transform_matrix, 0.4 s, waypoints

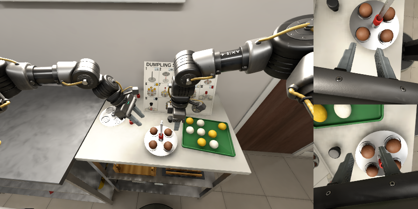R 488 -49 121, -1 -1 -100, -100 -1 1, 50. L 486 119 129, -5 -57 -82, -100 8 0, 38. Base. Camera 131 8 583, 71 7 -70, 9 -100 0
right matrix: 0.010 -1.000 -0.009 0.488 -1.000 -0.010 -0.006 -0.049 0.006 0.009 -1.000 0.121; gripper: 0.050
left matrix: -0.070 -0.996 -0.048 0.486 -0.814 0.085 -0.575 0.119 0.577 -0.001 -0.817 0.129; gripper: 0.038
base: 0.000 0.000 0.000

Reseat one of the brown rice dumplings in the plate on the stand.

right matrix: 0.011 -1.000 -0.003 0.504 -1.000 -0.011 -0.003 0.036 0.003 0.003 -1.000 0.121
left matrix: -0.033 -0.999 -0.023 0.542 -0.819 0.041 -0.572 0.231 0.573 0.000 -0.820 0.116
